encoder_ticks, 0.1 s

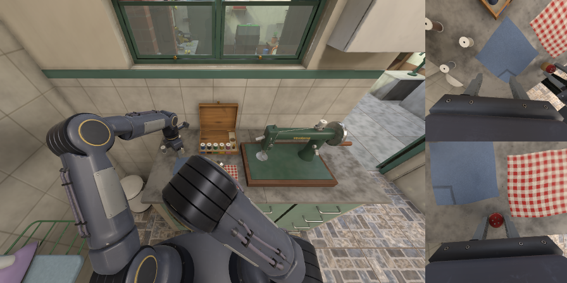R joints -73 62 -34 116 -3 10 56, 380 49 42, 38 -1 -93, -4 -100 0, 34. L joints -2 42 7 82 -28 62 -30, 542 173 143, -1 0 -100, -80 -60 1, 60. Torso joints 585. Base. Camera 53 -1 740, 69 -3 -73, -4 -100 0
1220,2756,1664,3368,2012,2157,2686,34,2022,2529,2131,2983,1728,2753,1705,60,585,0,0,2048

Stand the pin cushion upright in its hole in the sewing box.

1218,2748,1662,3369,2010,2165,2684,0,2022,2529,2131,2983,1728,2753,1705,60,586,0,0,2048
